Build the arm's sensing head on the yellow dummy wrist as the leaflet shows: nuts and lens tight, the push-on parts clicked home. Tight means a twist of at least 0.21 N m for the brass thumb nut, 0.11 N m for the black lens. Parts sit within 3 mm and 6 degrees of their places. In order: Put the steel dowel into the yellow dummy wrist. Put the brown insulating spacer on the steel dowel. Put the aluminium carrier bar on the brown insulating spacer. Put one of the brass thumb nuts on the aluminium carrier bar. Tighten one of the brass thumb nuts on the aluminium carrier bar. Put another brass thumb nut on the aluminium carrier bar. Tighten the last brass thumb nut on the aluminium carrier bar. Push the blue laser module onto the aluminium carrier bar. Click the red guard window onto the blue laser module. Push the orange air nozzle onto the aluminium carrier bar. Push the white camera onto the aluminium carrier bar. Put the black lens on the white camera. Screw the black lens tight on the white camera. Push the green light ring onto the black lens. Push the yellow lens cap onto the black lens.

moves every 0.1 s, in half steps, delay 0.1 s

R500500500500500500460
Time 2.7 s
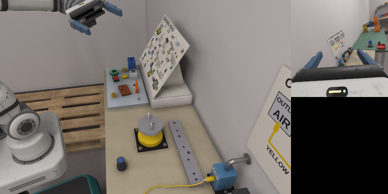C539 R471553404569507428429521433110e372535374

R502514506504498502460
R506536515509498506460
R514566530520496511460
R517596542532494514460
R517612549544496518460
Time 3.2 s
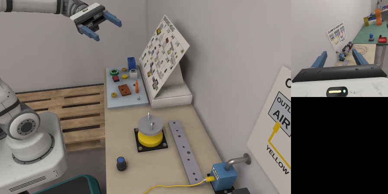C539 R473563408570519431429525434075e374535376

R516616550554502521460
R514614551561508523466
R512610552567514522500
R510604549567520519500
R509598547566526517500
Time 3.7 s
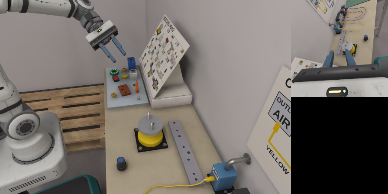C539 R476597423556568452417542462028e382534386

R508592546565532515500
R508588546562536512500
R510584545560540512500
R508582543557544511500
R510582542553546509500
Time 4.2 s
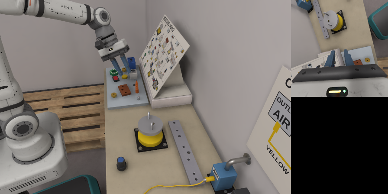C539 R479619435536591480409539512028e388534391

R511584544552550508500
R514586544549552507500
R516590543546554507500
R517592542542552504500
R519592538537548503500
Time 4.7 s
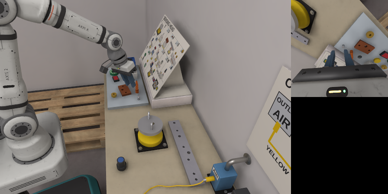C539 R482643447527596509427514567028e399536397

R516574530526536502500
R510550517516522501500
R503526508507510500500
R501510502
R500502500500500500500
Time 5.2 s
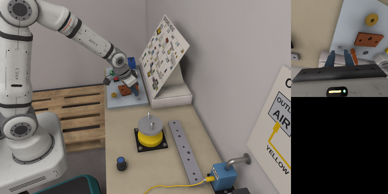C539 R486657452529594518446500584028e410540404

hold
hold
R504506502
R510518507
R515528511
R516536513
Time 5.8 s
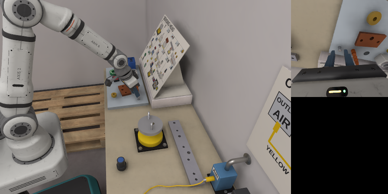C539 R487660453529594518446500584028e412541405

R514532510
R509524506500500500472
R504514502
R503506500
R502504499
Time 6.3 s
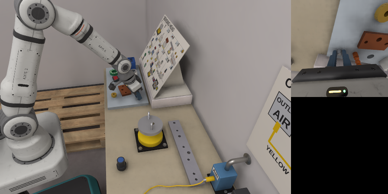C539 R490667455529594518446500584012e419544409

R500502500
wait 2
R500494500
R500484500
R499468498
R501452494500504500500
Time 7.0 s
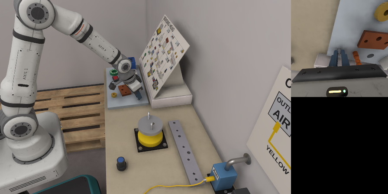C539 R490665455529594518446500584011e418544409

R505432479502512499500
R511418460500520500500
R516412442500526500500
R518416431500532500500
R520424425500536500500
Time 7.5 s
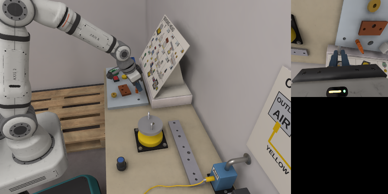C539 R493645445532594514461500592011e405538398

R521430422498538501500
R521438422498538501500
R521444422499538498500
R521450419499538498500
R522456416498538501500
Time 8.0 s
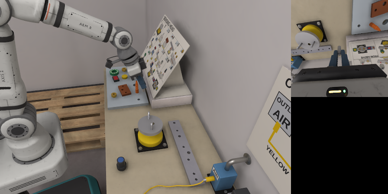C539 R498629426534594504491499600011e399536392

R523470408498538501500
R525486404500536500500
R523518408500536500500
R520550417497536500500
R516576442497530500500
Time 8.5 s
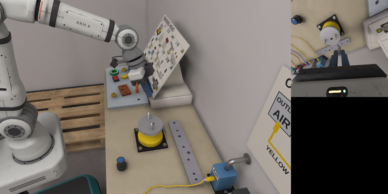C539 R505625400533594491529499596011e401536389

R509584467499524498500
R502568486500516500500
R499542496500508500500
R500518500
hold
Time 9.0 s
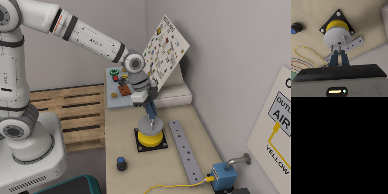C539 R506641393531594485545500589011e409538390

R500500500
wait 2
R500506503
R499512506
R500520503
R500524500
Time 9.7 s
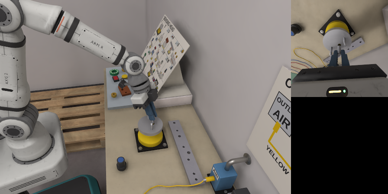C539 R506643394531594485544500590011e411539390

R500522500
R500518500
R500512500
R500508500
hold
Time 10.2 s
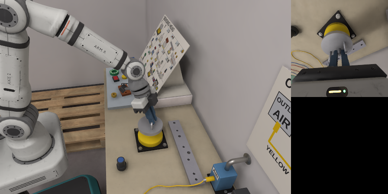C539 R506648394531594485545500590011e413539390

hold
R500502500501500502512
R500500500
hold
hold
